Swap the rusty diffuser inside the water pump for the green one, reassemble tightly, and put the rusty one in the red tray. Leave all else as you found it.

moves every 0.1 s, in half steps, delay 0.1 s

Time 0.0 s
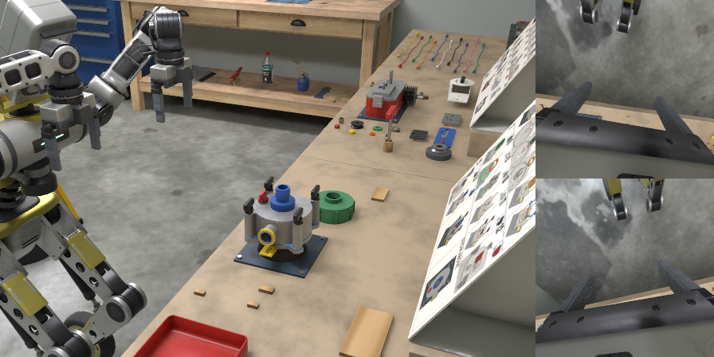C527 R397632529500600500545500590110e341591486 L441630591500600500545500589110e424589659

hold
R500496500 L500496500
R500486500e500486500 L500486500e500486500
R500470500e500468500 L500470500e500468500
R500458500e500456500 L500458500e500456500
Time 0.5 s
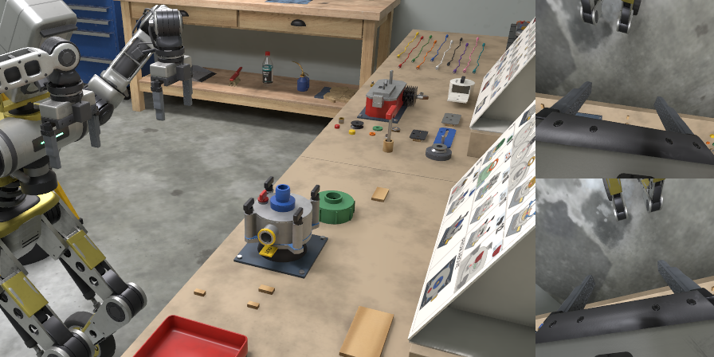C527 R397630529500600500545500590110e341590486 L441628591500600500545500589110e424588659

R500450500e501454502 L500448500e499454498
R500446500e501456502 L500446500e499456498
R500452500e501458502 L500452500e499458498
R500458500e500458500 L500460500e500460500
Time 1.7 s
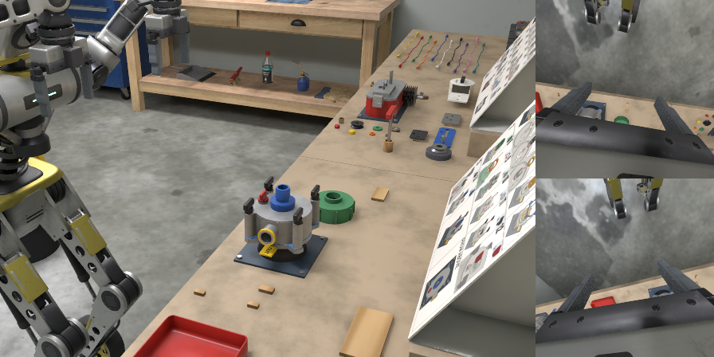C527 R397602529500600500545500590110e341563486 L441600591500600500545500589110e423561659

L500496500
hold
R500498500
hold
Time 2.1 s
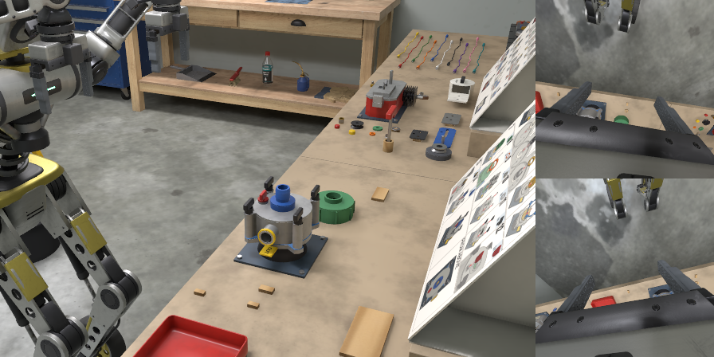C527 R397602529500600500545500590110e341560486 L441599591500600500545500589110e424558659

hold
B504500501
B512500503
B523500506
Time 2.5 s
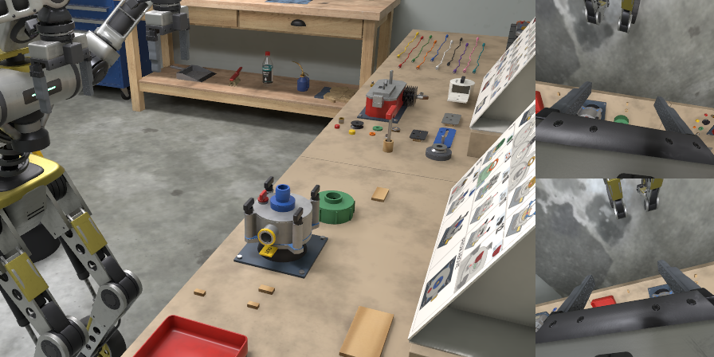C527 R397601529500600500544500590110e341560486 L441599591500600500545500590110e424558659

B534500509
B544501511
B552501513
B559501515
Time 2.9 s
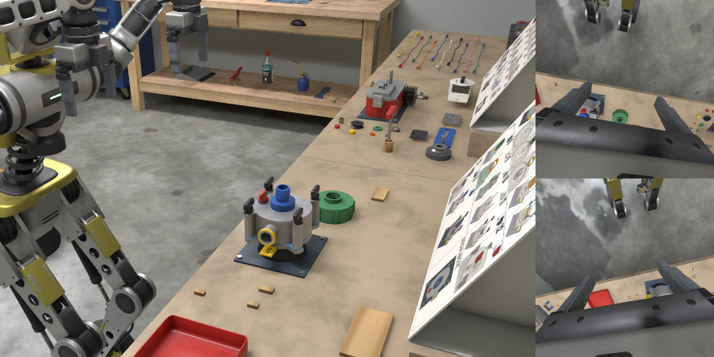C527 R413601524500600500542500591110e356560480 L456599587500600500542500591110e434558655

B564501517
B567501517
B568501518
B567501518
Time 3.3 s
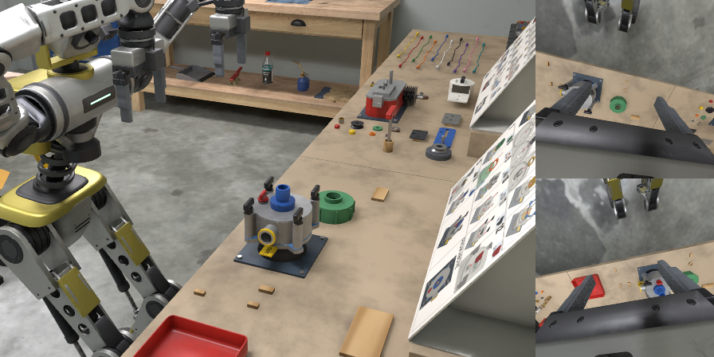C527 R442601516500600500537500593110e385560469 L481599581500600500538500593110e455558649

B565501517
B561501515
B555501514
B547500512
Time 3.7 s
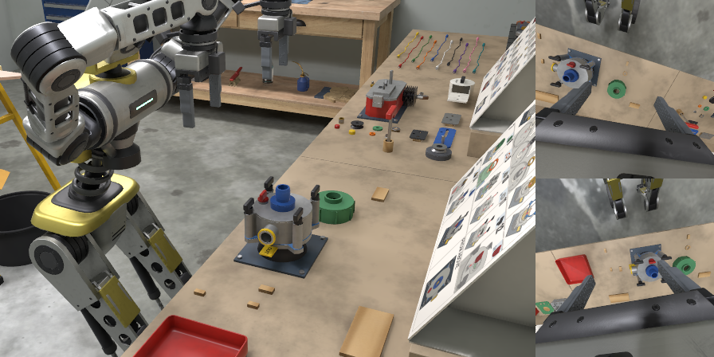C527 R470601509500600500533500594110e417560460 L506599576500600500533500594110e478558642

B538500510
B528500507
B517500505
hold
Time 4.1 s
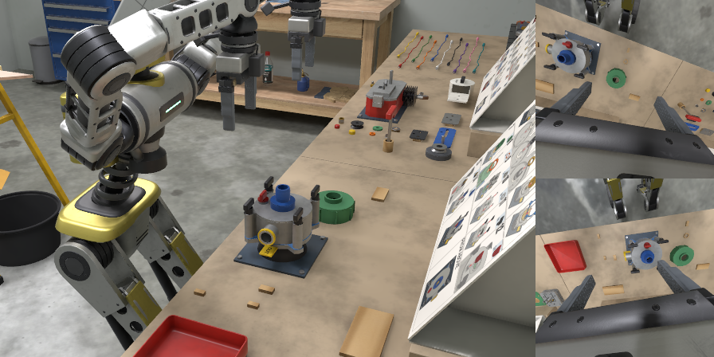C527 R486601506500600500530500595110e436560455 L520599574500600500530500595110e492558639

hold
hold
hold
hold
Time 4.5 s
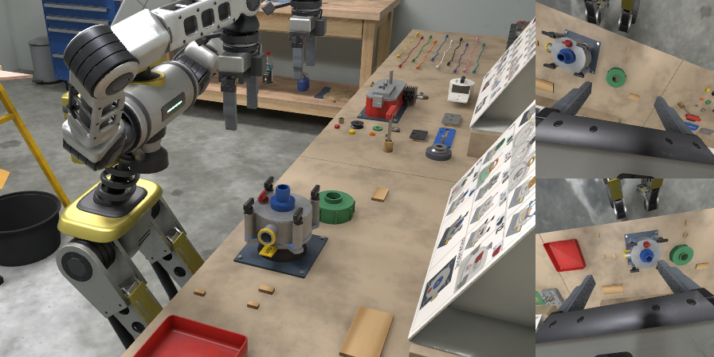C527 R486601507500600500530500595110e438560455 L520599574500600500530500595110e493558639

hold
hold
E494509
E481528
E469548
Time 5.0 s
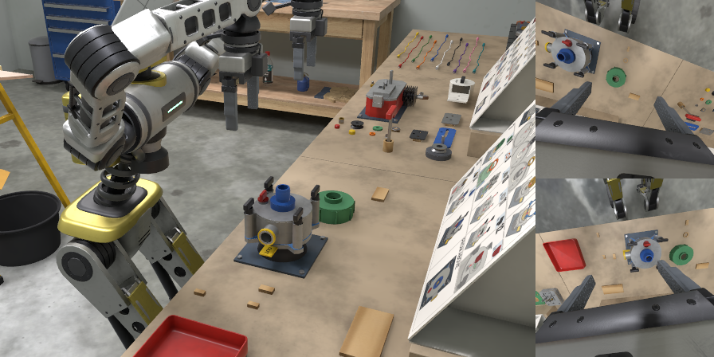C527 R487601506500600500530500595110e438560455 L520599574500600500530500595110e493558639

E466552
E475538
hold
hold
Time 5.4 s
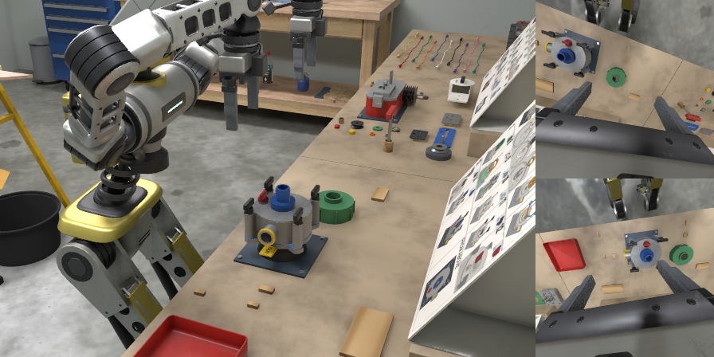C527 R487601506500600500530500595110e438560455 L521599574500600500530500595110e493558639

hold
hold
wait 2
R502522477500532500460 L487524475500482500460
R506542454500566500460 L471550450500464500460
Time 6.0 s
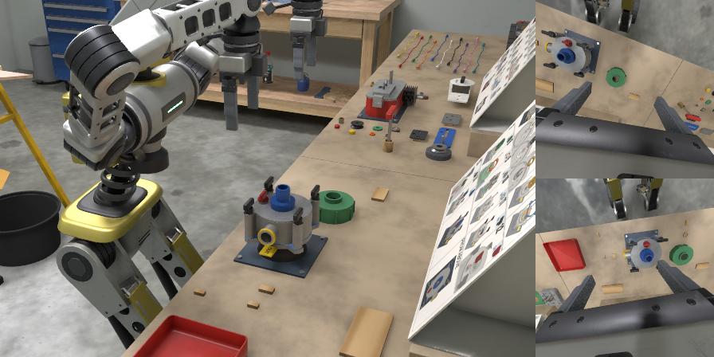C527 R487601506500600500530500595110e438560455 L520599574500600500530500595110e493558639

R506554437500584500460e469516472 L461568430500454500460e500480455
R506554437500588500477e466514476 L457576423500448500471e499476442
R507554439500588500500e471518476 L454578423500444500500e501476429
R509556438500588500500e483534468 L455580420498442501500e500478420
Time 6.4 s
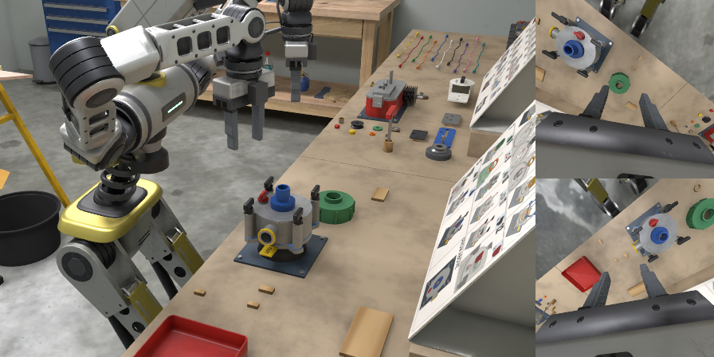C527 R488612495500600500576500565048e433563449 L513612561500600500499500600048e493555630

R508556436500588500500e486538466 L457580419498442501500e496480411
R508556436500588500500e488546465 L456578421500444500500e493484405
R507556439499588498500e487544468 L458568429499452498500e489492410
R507556439500588500500e488548470 L466556441497460499500e489496425
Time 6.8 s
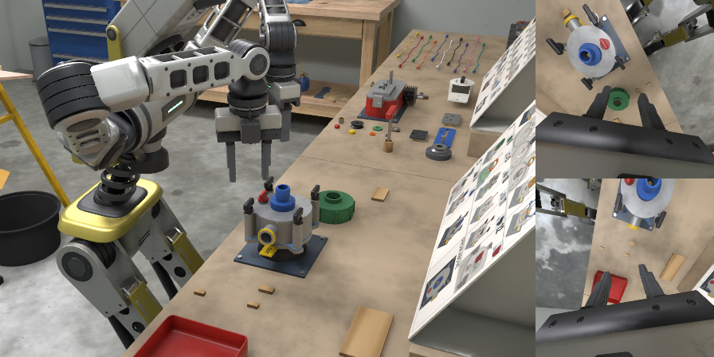C527 R490624482500600501600500506048e429571442 L504629544500600501458499591048e492550611

R507554439500588500500e490548473 L482534467497476499500
R509554438498588501500e488550472 L495512489
R508554441497584499500e489546479
R506546449499574498500e489540483 L500498500498500501500
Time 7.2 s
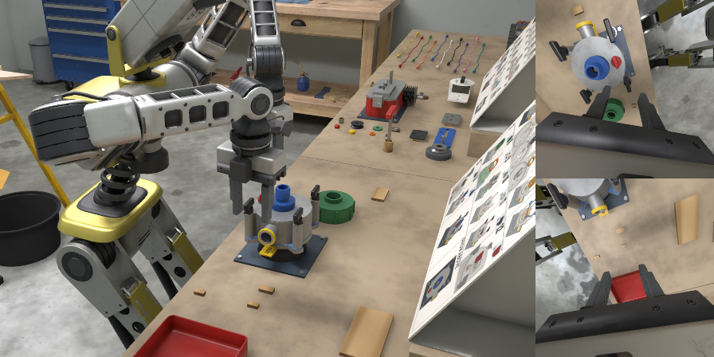C527 R491636469500600501583501444048e427581436 L499637536500600500441500581048e491550600

R503528467500546500500e494526490
hold
hold
hold
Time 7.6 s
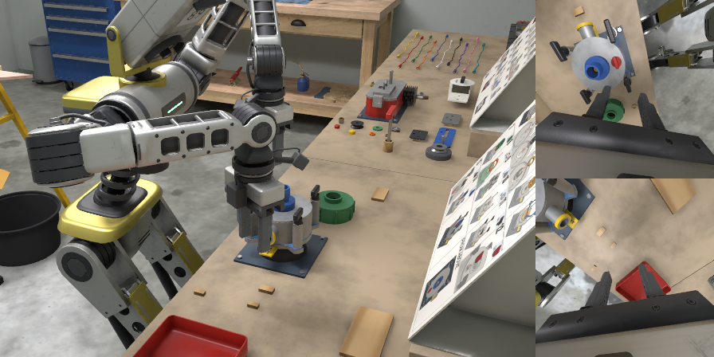C527 R492642461500600500558501419048e425587434 L499637536500600500441500581048e491550601

hold
hold
L500520504
L500542512
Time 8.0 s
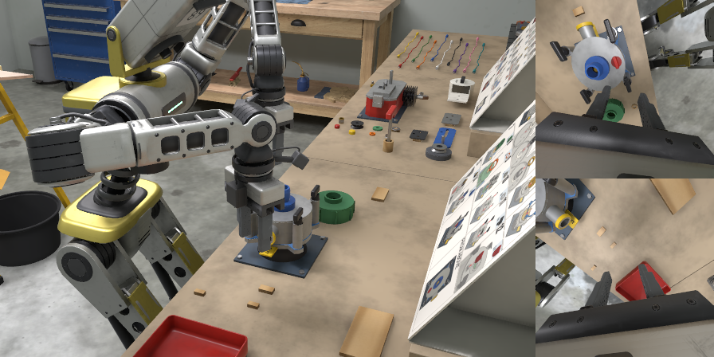C527 R492642461500600500558500419048e425587434 L499637536500600500441500581048e491550601

L500556512
L501556509502498499500
L500552504
L501544506500500500500e507508481
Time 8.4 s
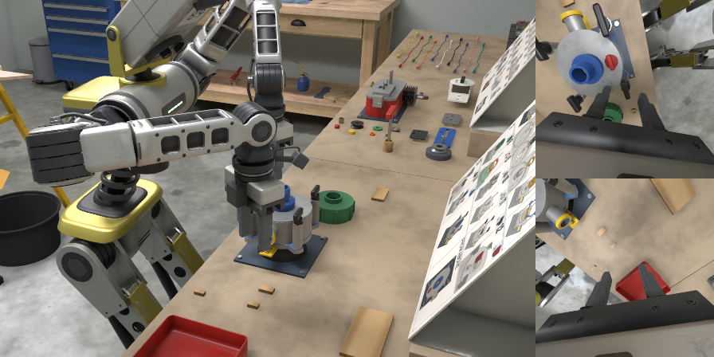C527 R492642462500600500558500419048e425587434 L499648539500600501441500581048e493552598

L508524532e504498514
L512508561e501490547
L490500560e495488553
L459498540e494494536
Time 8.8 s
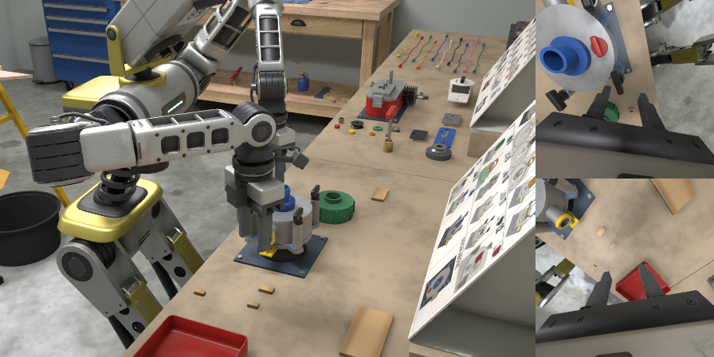C527 R492642462500600500558500419048e425587434 L501653547500600500441500581048e494553601

L440498502e490494499
L435498472e485494465
L462500446e492502446
L500498439
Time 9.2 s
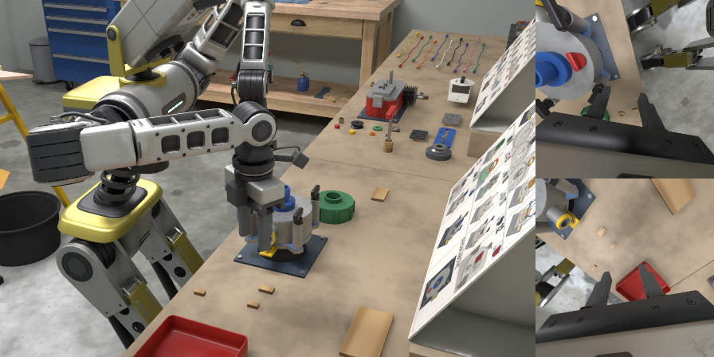C527 R492642462500600500558500419048e425587434 L490653546501600500441500581048e492551602

L539500464
L562500494
L560500531
L538500554
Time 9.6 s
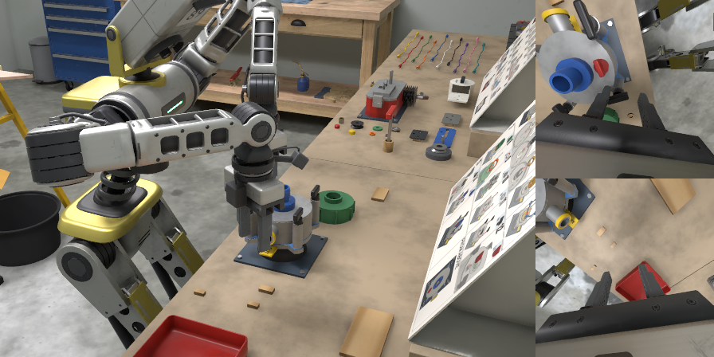C527 R492642461500600500558500419048e425587434 L498653540500600500441500581048e496554597

L497500556e489486542
L460498539
L439498505
L437500471
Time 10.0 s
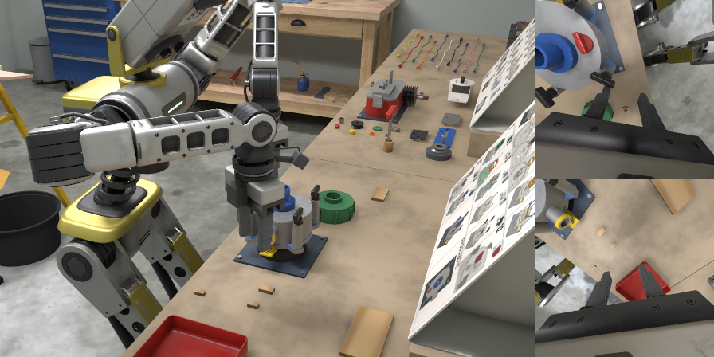C527 R492642461500600500558500419048e425587434 L496652550500600500441500581049e495552606

L463500445
L500498439
L538500462
L562500494e524516509
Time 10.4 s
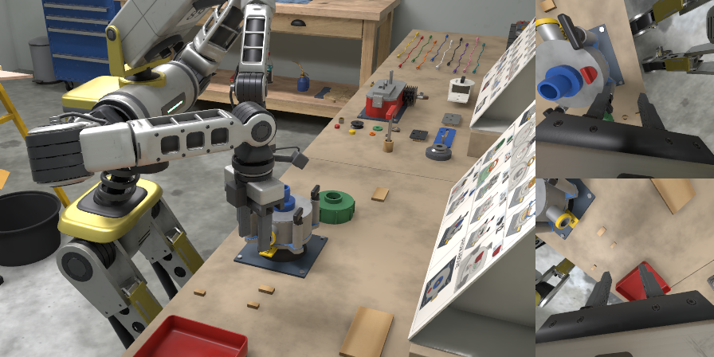C527 R492642461500600500558500419048e425587434 L491652540500600501441500581048e493552597

L560500531e518506536
L538500557
L497500556
L460498539
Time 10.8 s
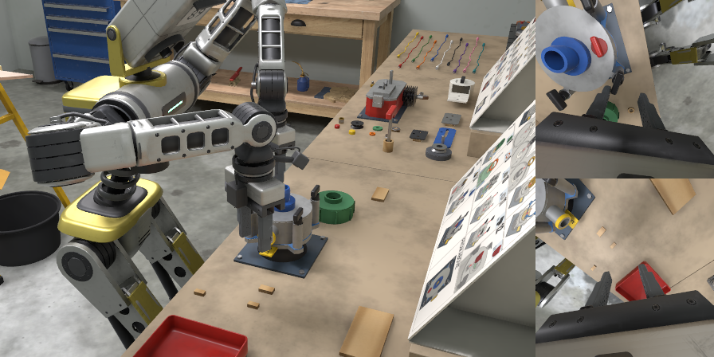C527 R492642461500600500558500419048e425587434 L501652547500600500441500581049e497554603

L439498505
L437500471
L463500445
L500500439e502512450
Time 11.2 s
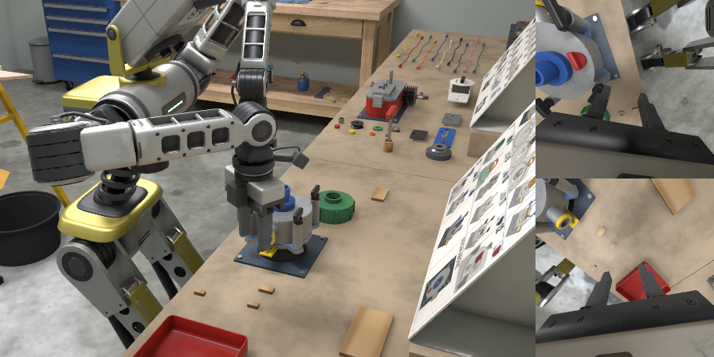C527 R492642462500600500558500419048e425587434 L490652546501600500441500581048e493551602

L538500462e515516479
L562500494e525518510
L558500530e523510540
L539500556e510500555
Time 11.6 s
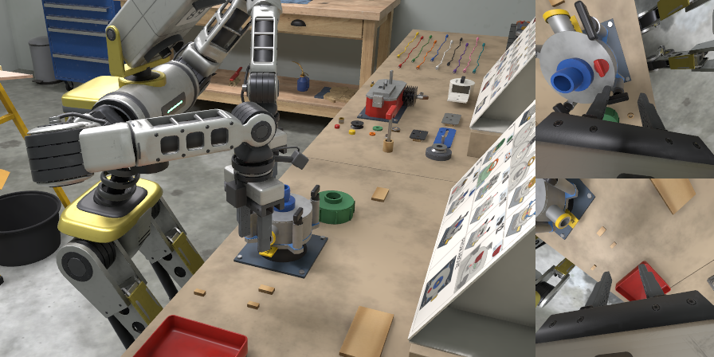C527 R492642461500600500558500419048e425587434 L498652540500600500441500581048e495554597

L497498556
L460498539
L438500503
L437500471
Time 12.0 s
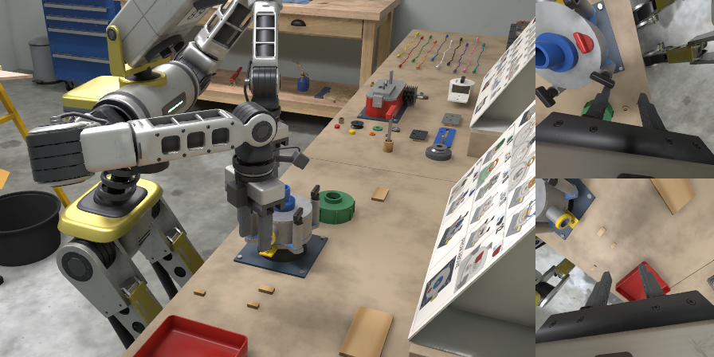C527 R492642462500600500558500419048e425587434 L496652550500600500441500581049e495552606

L464500447
L501498441
L538500462e517516478
L561500492e521516508
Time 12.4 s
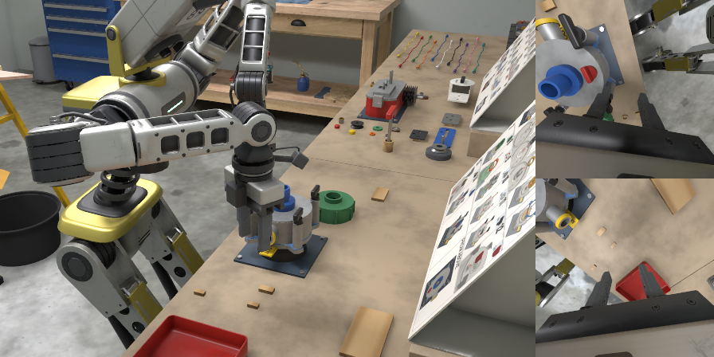C527 R492642462500600500558500419048e425587434 L491652540500600501441500581048e493552597

L558500530e519510538
L541500547e512502549
L511500510e503500508
L489500460
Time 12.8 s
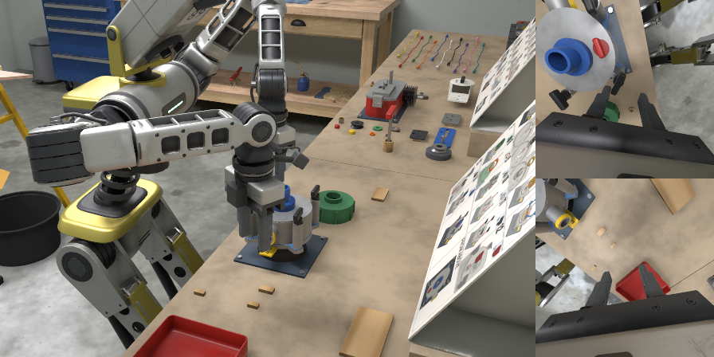C527 R492642462500600500558500419048e425587434 L501652545500600500441500581048e497554603

L486500455
hold
L500500500
L500500500
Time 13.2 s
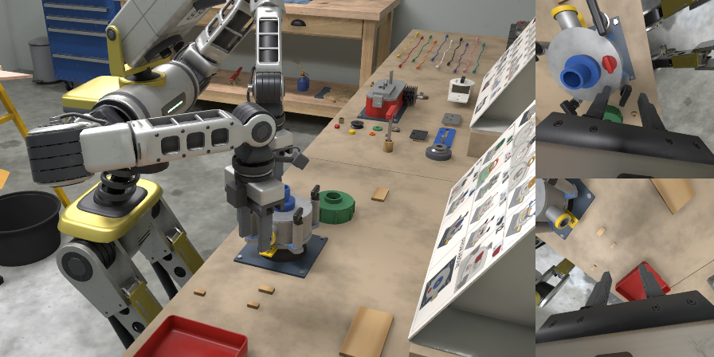C527 R492642462500600500558500419048e425587434 L499652539500600500441500581048e496555597

L499500498500500500460
L500500500500500500460
L501500502500500500469
hold
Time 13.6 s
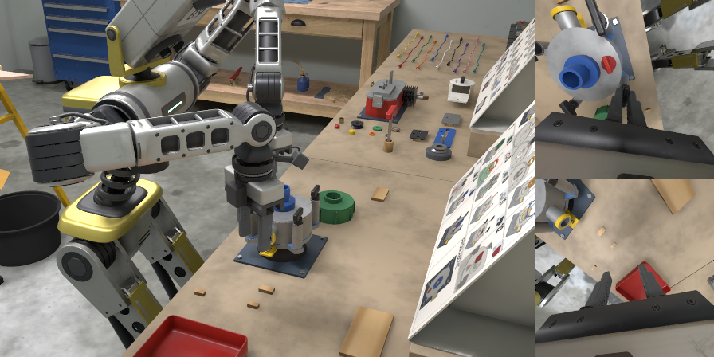C527 R492642462500600500558500419048e425587434 L499652539500600500441500581009e496555597

L502500499500494500500
L502498499500462500500
L502498499500426500500
L502496499500408500500e458474479
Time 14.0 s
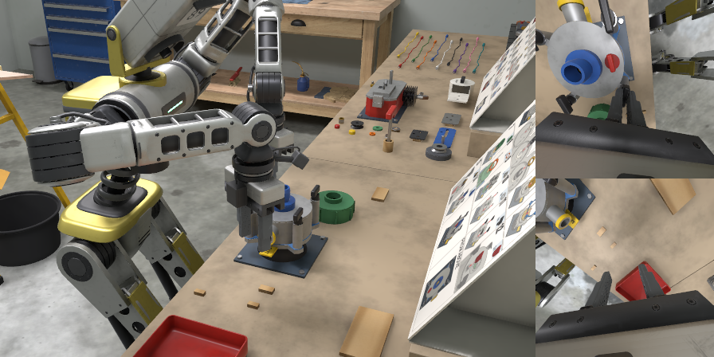C527 R492642462500600500558500419048e425587434 L499652539500600500427500569009e495554597

L503496501500404500500e463478483
L502494499500404500500e486492497
L502492499499406498500e499498506
L500496500500406500500e499498503
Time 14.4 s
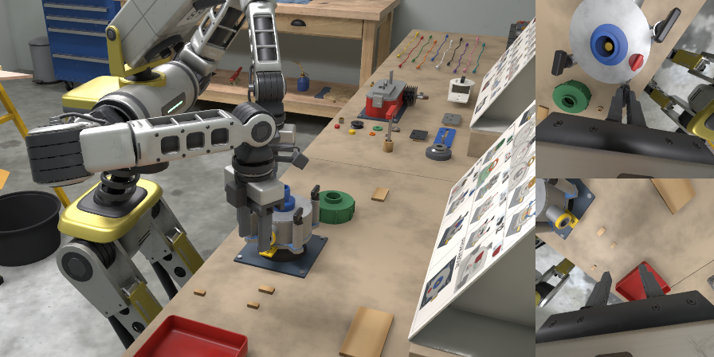C527 R492642461500600500558500419048e425587434 L499651538500600500400500505009e490551594

L498498501500412500500e494496499
L500498500502444499500
L500500500502478499500
L500500500500496500500
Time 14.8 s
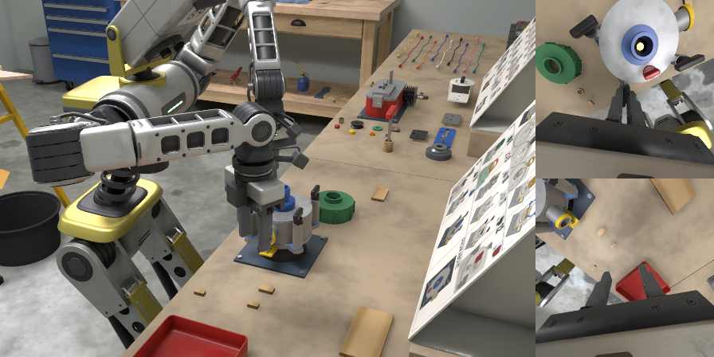C527 R492642462500600500558500419048e425587434 L499650538500600500410500456009e489550594

hold
R503500505 L499496503
R518502533 L500472507e512500530
R535502568 L503452520500496500500e520502558
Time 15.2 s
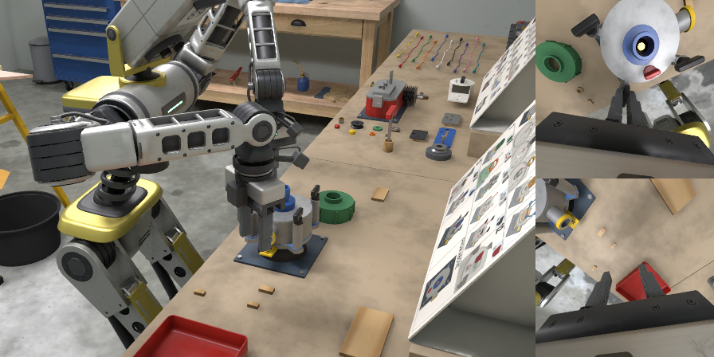C527 R493642462500600500558500419048e426587434 L499650539500600500410500456009e488550594

R550502596 L509474556500488500500e530510583
R558502608 L510514588501482502500e540522595
R561502613 L511556590501480502500e553542582
R558506612 L510586576500484500500e557554554
